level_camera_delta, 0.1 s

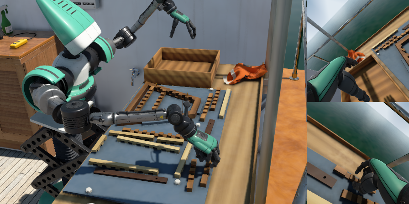R 144 776 978, 2 100 10, 96 1 -29, 7, tips 15 30 125, 21 69 125, 6 34 76, -12 69 122, -19 33 63. L 118 576 1764, 0 100 0, -95 0 32, 96, tips 15 12 123, 21 -106 124, 4 -106 125, -12 -107 122, -28 -104 102. Base. Camera 1677, -3 48 88, 100 6 0

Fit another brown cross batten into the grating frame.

R506505503501498499499t500500500i500500500m500500501r500500500l500500500 L500500500 B500500500
